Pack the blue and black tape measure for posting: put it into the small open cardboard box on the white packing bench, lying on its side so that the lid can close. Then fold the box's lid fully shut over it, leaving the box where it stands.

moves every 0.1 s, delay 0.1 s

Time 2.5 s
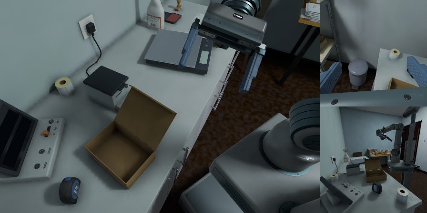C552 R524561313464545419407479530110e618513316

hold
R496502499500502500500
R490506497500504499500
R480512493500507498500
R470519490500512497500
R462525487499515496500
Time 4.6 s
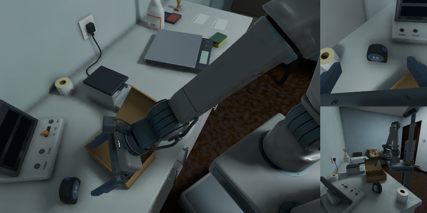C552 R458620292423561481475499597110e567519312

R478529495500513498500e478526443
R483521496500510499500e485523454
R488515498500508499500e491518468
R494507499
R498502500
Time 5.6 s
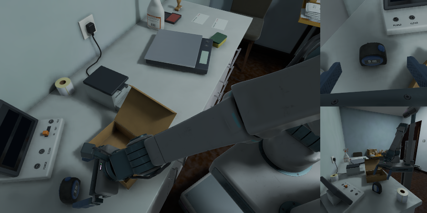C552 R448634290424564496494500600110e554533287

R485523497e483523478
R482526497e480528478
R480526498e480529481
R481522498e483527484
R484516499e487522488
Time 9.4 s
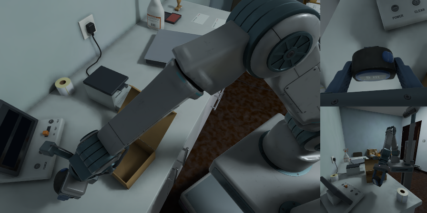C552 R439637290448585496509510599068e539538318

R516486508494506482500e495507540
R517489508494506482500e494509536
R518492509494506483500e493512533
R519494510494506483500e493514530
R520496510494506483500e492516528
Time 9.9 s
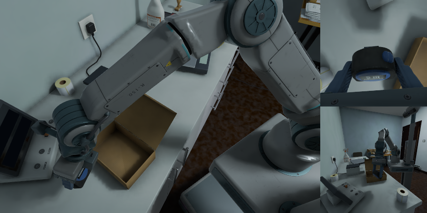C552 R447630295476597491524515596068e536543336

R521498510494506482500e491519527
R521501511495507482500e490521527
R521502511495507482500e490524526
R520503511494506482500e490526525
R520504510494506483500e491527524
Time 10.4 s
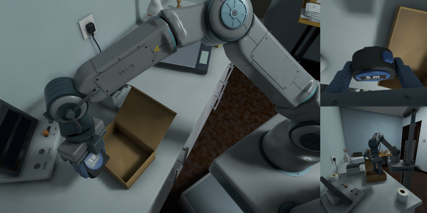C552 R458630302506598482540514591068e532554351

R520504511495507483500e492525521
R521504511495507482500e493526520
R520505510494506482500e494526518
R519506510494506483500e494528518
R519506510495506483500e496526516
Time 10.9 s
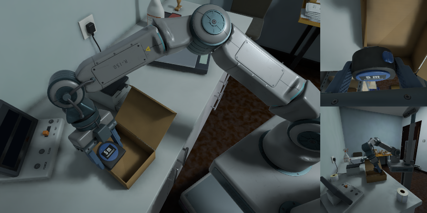C552 R469632308534589470554508584068e529567362

R519506510495506484500
R516506509495506485500
R512504506496504489500
R507502504498502493500e499513507
R504501502
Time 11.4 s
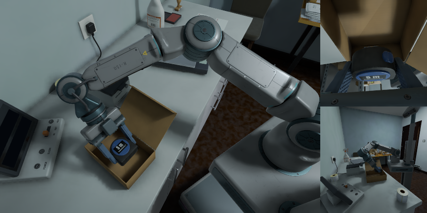C552 R476635312550577460562500579068e528576367

hold
R500499500500500500500
hold
R500500500
R501504501
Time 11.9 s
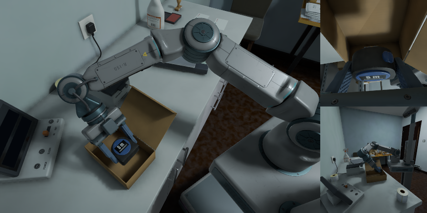C552 R476635312550577460562500578068e528577368

R501509501
R500516502500501500500
R500522501
R500525501
R500525500
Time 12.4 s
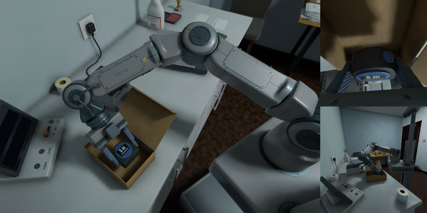C552 R476645312550577460563500578068e527581369

R500521500
R501515500
R500508501
R500504501
hold
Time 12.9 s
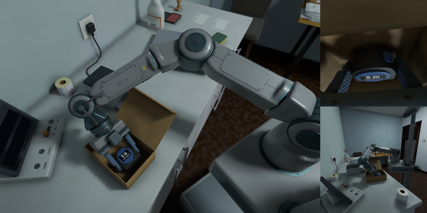C552 R476652312550577460563500578068e526585369

R501500500500500500510
hold
hold
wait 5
R500501500
hold
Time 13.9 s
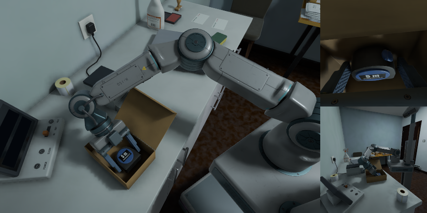C552 R476652312550577460563500578078e526585369

hold
hold
R500494500
R500486500
R501475501500500501500
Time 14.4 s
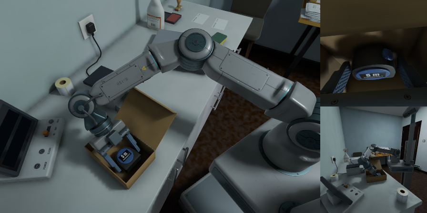C552 R476650312550577460563500578078e526584369

R502466503501501503500
R503459506502503507500e518479515
R505455511503504511500e527474522
R508456519503505515500
R511457525504506517500
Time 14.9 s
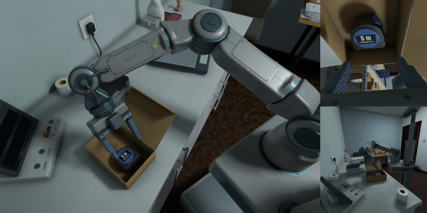C552 R478629317535585461566507574078e538570377

R514461530504506518500
R515465535505506517477
R516471539505506517500
R516475541504506517464e561476519
R517480544504506518500e562483518
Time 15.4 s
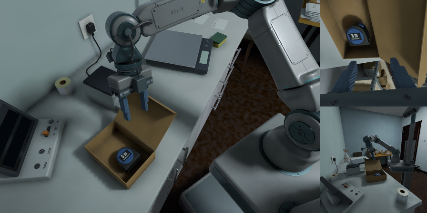C552 R486611336500594467570524568030e568551387

R517485546504506518479e562488515
R516493547505506517500e560494513
R514502546505506517493
R509516540504506517500
R504528531504506516500
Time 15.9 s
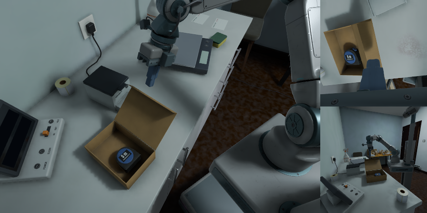C552 R494610360466591476566541563000e599548394

R497539517503505512500
R491544503502503509500
R487540493502501505500
R487531488501501502500
R489517486
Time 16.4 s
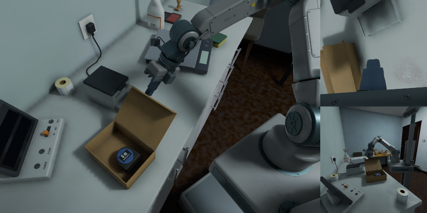C552 R490629362453586482563548561000e600550396

R490505488
R491493489
R491484488
R488476484
R484471480e487492491
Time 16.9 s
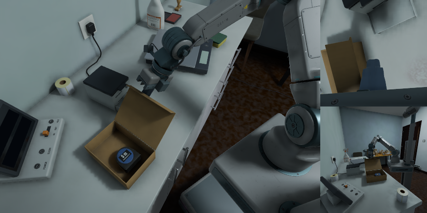C552 R484626355452586482564548560000e591547392

R478472474e480492489
R475476470
R473484466
R472492464
R471501464
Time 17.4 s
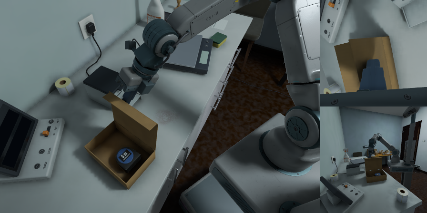C552 R470616338453586482564548561000e576542384

R471508465
R473517467
R475524469
R479529473
R483532478
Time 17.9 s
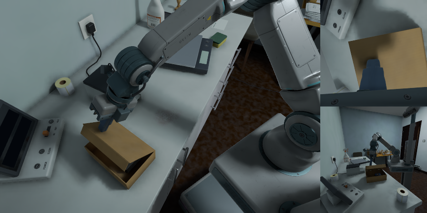C552 R457624322453586482564548561000e560544375

R488532484e475513490
R492528490e481512494
R495521495
R498515497
R499510498
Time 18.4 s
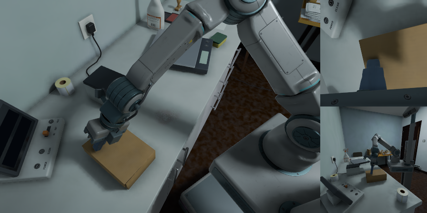C552 R452638316453586482564548560000e547550370

R500506499
R500504500
hold
hold
R501497500
R501489501
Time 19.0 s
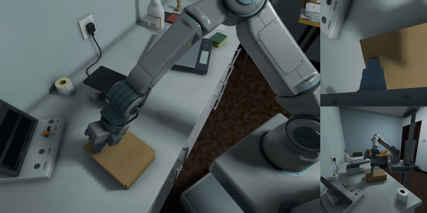C552 R452640315452586482564548560000e546550370

R503475501
R506464502
R509460503
R510462504500500500540
R508470503500500500540
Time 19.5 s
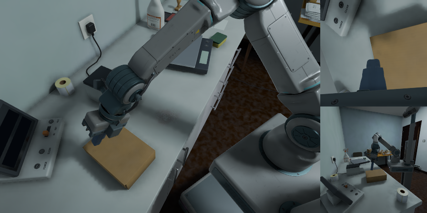C552 R455624316452586482564548560000e555544371

R505480502500500500540
R502491501500500500540
R501497500500499500540
R501500500500500500530
hold
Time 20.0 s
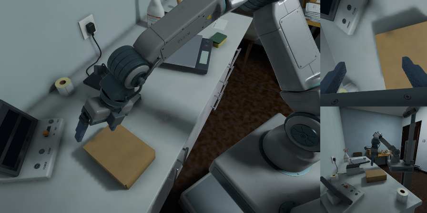C552 R457617317452586482563548561095e558542371

R500500500
hold
hold
hold
hold
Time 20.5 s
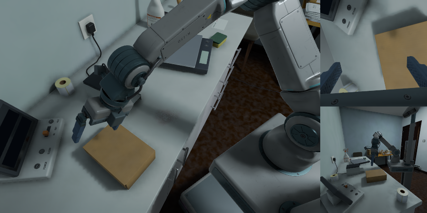C552 R457617317452586482564548560110e558542371

hold
hold
hold
hold
hold
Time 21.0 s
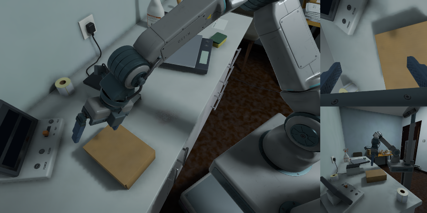C552 R457617317452586482564548560110e558542371

done
